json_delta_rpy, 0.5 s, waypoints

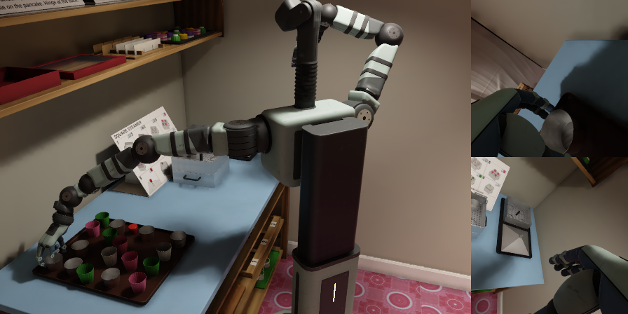R 401 -202 518, -1 0 -100, 100 0 -1, 81, tips 13 -10 103, 18 89 104, 3 90 105, -11 90 102. L 250 801 46, 0 1 -100, 56 -83 -1, 61, tips 12 -2 105, 20 -76 105, 5 -76 105, -9 -33 55. Base. Camera -957 675 863, 84 -36 -42, -41 -91 -3

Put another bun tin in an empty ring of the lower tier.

{"right": {"position": {"x": 0.1, "y": -0.3, "z": -0.1}}, "left": {"position": {"x": -0.4, "y": 0.7, "z": -5.5}, "rotation": {"roll": 0.0, "pitch": -0.1, "yaw": 0.0}, "grip": 0.56, "thumb": {"thumb_x": 0.4, "thumb_y": -8.4, "thumb_z": 0.0}, "index": {"index_x": 0.0, "index_y": 6.9, "index_z": 0.0}, "middle": {"middle_x": 0.0, "middle_y": 6.5, "middle_z": 0.0}, "ring": {"ring_x": 0.0, "ring_y": 0.1, "ring_z": 0.0}}}
